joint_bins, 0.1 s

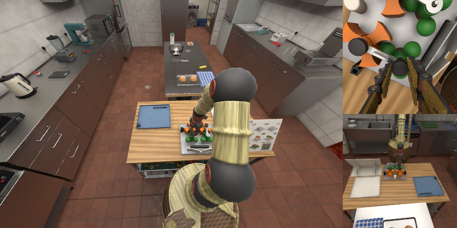R joints 29 1 42 110 1 26 -126, 394 -198 964, 0 0 -100, -99 -11 0, 30. Torso joints 306. Base. Camera 46 157 1792, 57 -26 -78, -42 -91 0

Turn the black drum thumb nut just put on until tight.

128 128 128 128 128 128 168 0 128 128 128 128
